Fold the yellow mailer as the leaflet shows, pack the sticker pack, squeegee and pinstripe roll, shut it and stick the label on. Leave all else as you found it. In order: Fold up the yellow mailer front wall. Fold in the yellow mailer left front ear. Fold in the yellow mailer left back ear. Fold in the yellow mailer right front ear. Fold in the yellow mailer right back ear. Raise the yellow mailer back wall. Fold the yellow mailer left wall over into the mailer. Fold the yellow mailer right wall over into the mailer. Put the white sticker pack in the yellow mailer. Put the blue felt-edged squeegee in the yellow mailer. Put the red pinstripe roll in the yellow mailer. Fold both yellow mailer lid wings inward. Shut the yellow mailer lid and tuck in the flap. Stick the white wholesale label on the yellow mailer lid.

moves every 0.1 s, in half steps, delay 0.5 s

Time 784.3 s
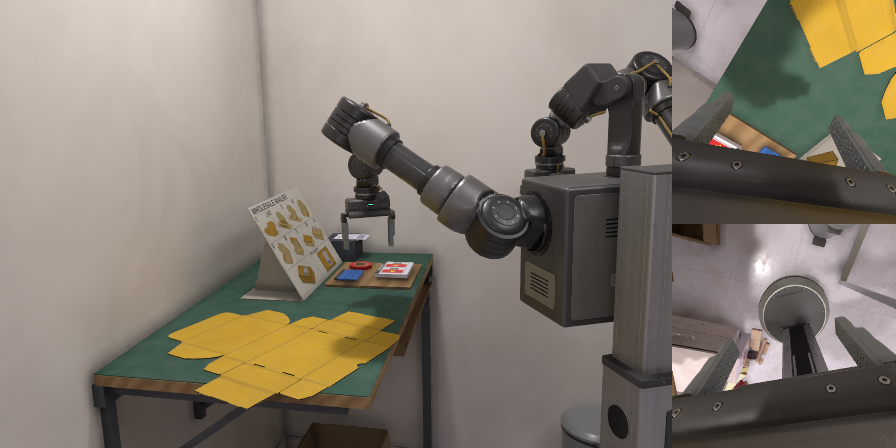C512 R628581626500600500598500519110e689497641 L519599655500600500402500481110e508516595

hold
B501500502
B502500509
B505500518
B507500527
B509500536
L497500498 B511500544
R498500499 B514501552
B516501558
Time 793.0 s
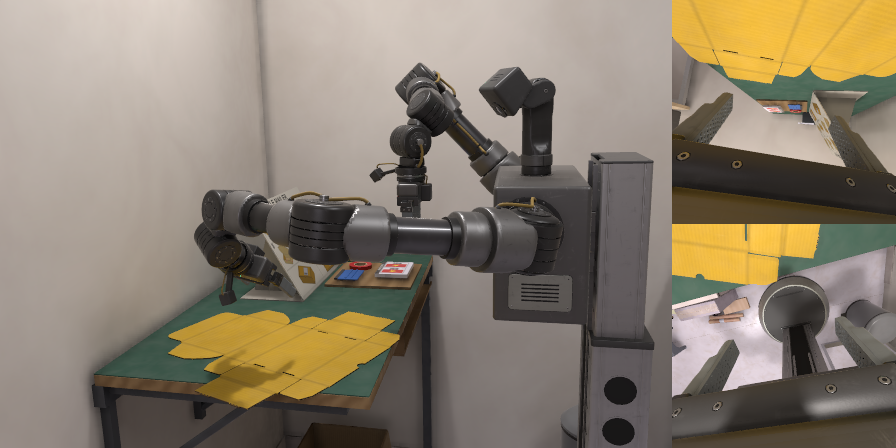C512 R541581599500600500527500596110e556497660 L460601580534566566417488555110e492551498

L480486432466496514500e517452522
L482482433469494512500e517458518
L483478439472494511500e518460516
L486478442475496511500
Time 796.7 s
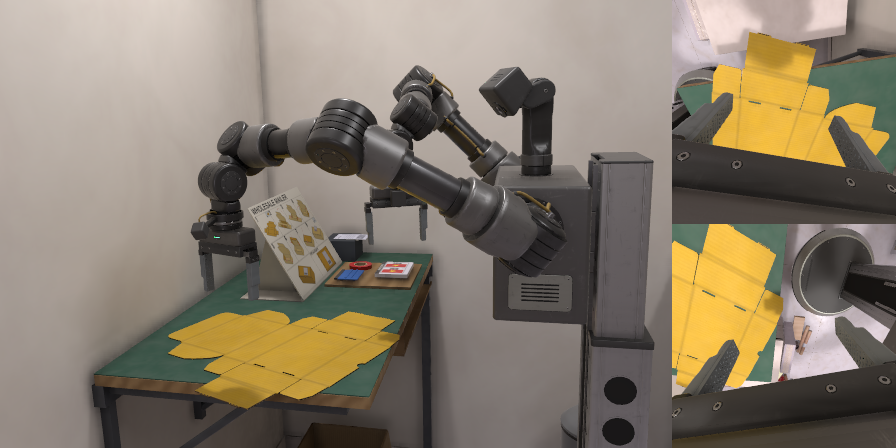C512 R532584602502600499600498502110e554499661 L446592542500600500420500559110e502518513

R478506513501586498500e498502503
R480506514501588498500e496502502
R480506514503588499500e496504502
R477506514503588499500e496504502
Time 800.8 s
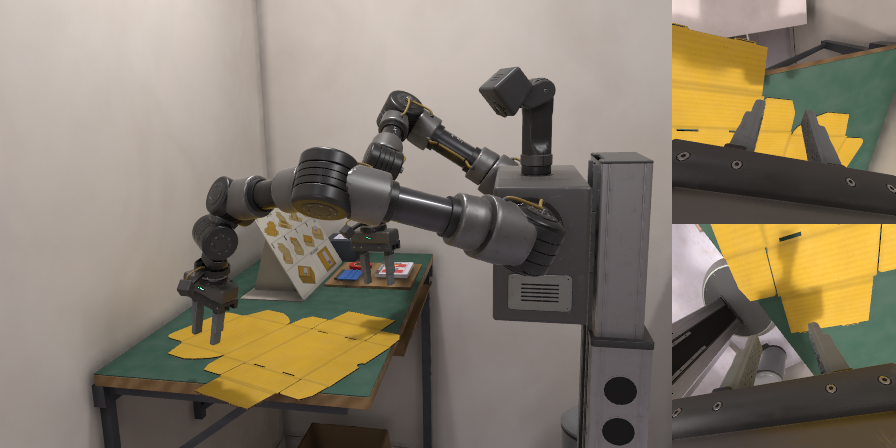C512 R525614612508600494420510559047e542515668 L429619551480597516422474557035e494538506

R500500500
hold
hold
hold
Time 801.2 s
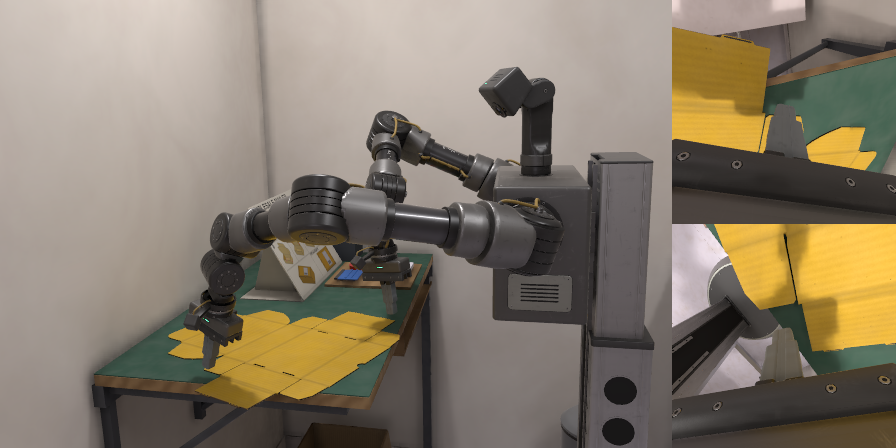C512 R529629608511599492421513559000e534528665 L430633552477596517423471557000e492546503

R497522501 L500512500
R497542501 L502522501
R491534499 L503530499
R484512500 L503528499
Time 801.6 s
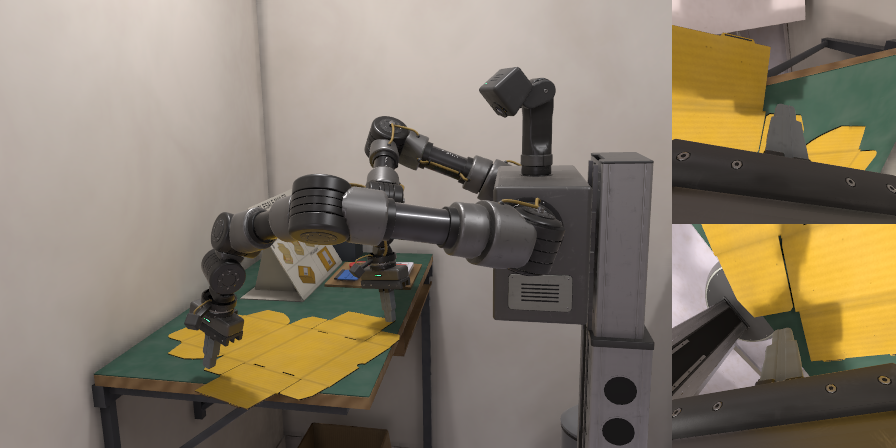C512 R529634608511599492420513559000e533530664 L430633552476596518423471557000e492546503

R488500512500496500500 L509516501
R496502526500494500500 L517504503
R498500541500492500500 L519500507500496500500
R499500551500488500500 L518500509500492500500
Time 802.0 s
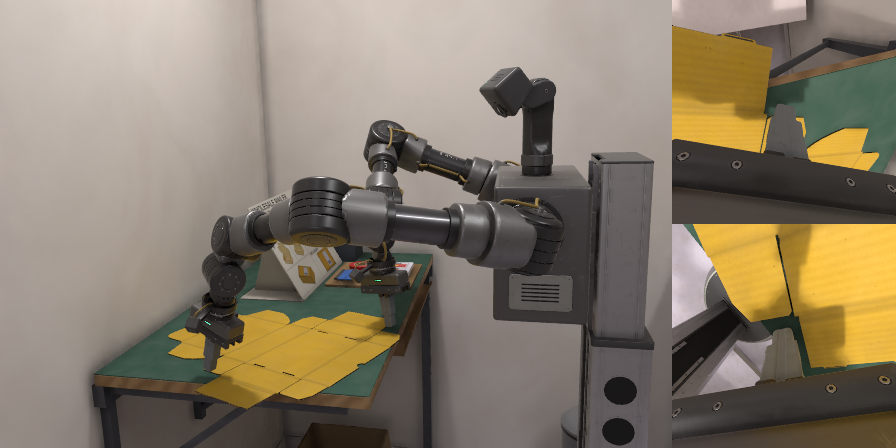C512 R528638608511599492420513559000e532533664 L430635552476596518423471557000e492547503

R500500554500486500500e513490536 L520500510500490500500
R501502557500488500500e515488537 L524500510500490500500
R500500558500486500500 L528500512500488500500
R498502562502486501500 L528500515501486498500
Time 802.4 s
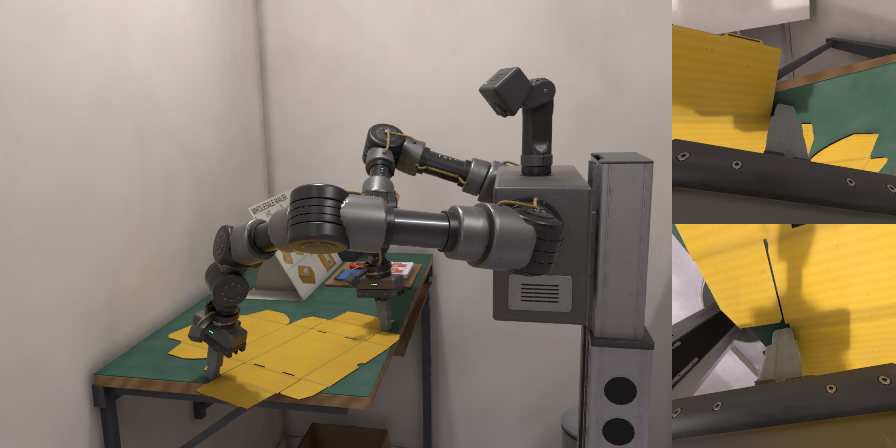C512 R526639610511599492419514557000e532535665 L432639552476596518423470557000e492549502

R496502561500486500500 L529500518499486497500
R496502561500486500500 L532500517498486499500
R497502559502486501500 L535500519500486500500
R496502556502486501500 L535500519500486500500
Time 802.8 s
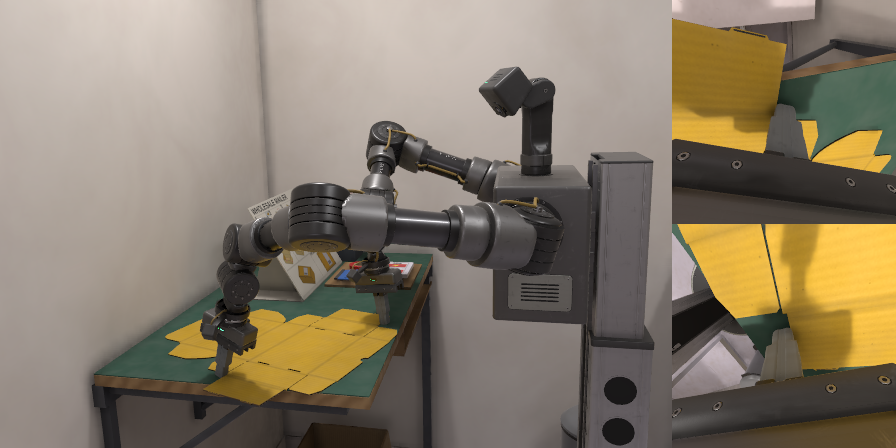C512 R526639621512599492414514550000e534533673 L436639554475595516420470552000e492549501

R496502553503486499500e516512540 L534500518500486500500
R495502546501488498500 L534500518501486498500
R496502542500490500500 L531500519501488498500
R495502535502492501500e511510525 L527500517500488500500
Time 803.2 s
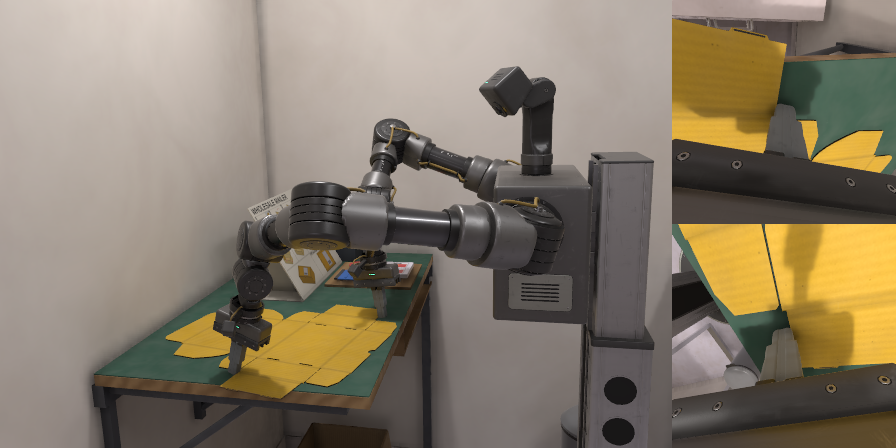C512 R525639632512599493410514541000e538532683 L442639557474596513415471544000e492548501

R503500523e506514520 L525500513500490500500
R509496512e507510519 L520500510500492500500
R509480505 L507500504
R506466501 L497496498
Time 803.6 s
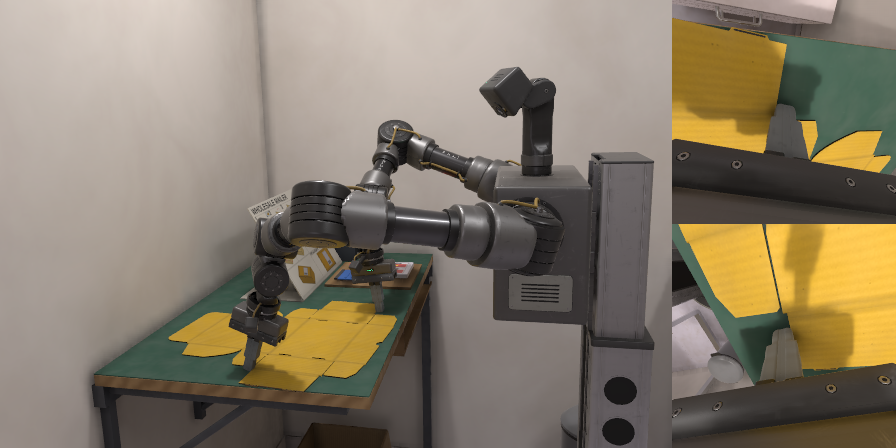C512 R525639644513599495406514531000e542534690 L450639561473596511410471533000e492548503

R503472499 L491480495e503482502
L491464495
R502498501 L496472500
L500490500
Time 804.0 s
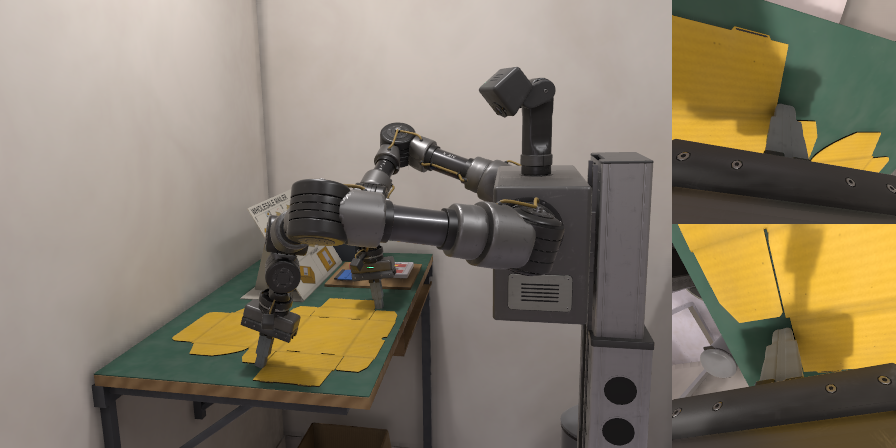C512 R525639649513599496405514528000e544536695 L455639564472596509408471527000e491547505

hold
hold
R461496472492500505540 L540492510499500495540
R423492449485502510540 L579482524496500491540
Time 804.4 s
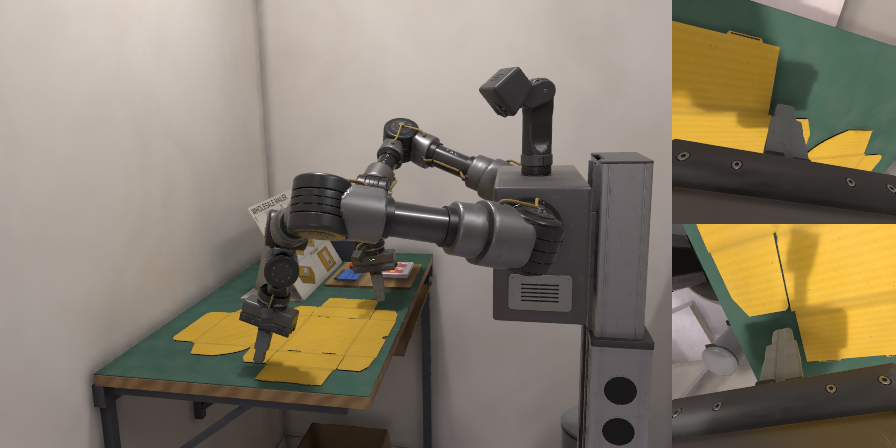C512 R526634649513599496405513528000e546532696 L454636563472596509408470526000e492544505

R406490439483502513540 L598478531496500488540
R406490439483502513540 L598478531496500488540
R407490437483502513540e475514464 L596478530497502489537e505470531
R404490435482502515540e474514461 L601478531496502488500e506468536
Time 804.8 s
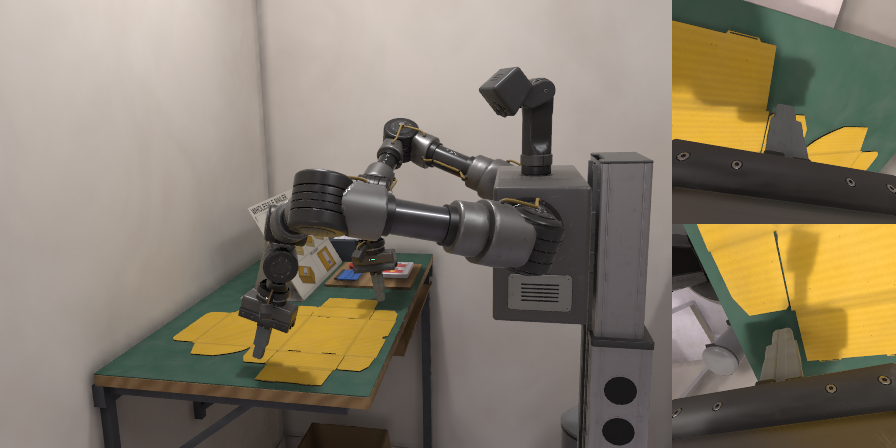C512 R526634650513599496405513528000e546532696 L454634563472596509408471526000e492543504

R406490439483502513540 L599478529497500486500e507472539
R406488439483502513540 L599478529497500486500e506474541
R406488439482502515536 L596478530496502488500e506474544
R411496439482502515500 L598484531496502488500e506478548
